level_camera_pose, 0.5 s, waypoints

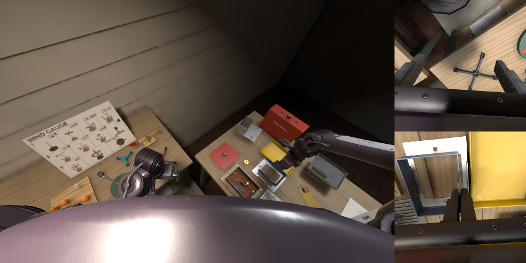R 466 744 254, -1 100 -1, 78 1 62, 3. L -148 609 148, 0 100 0, -100 0 1, 110. Base. Camera 842, 0 84 54, 100 0 0
R616686313499600499578501562003 L463652287500600500400500501110 B500500500

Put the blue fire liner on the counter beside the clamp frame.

R617693313500600499578500563026
